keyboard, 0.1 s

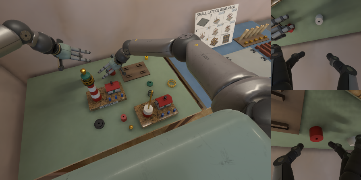R -164 667 617, -42 83 37, -70 -3 -72, 70, tips 0 -45 145, 23 103 129, 0 43 146, -23 102 129. L -360 501 548, 4 83 56, -100 3 4, 61, tips 0 40 145, 23 -98 133, 0 -39 147, -23 -95 135. Base. Head -21 57. Camera 1531, 0 84 54, 100 0 0

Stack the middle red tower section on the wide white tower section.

R> a1 f1 L> x1
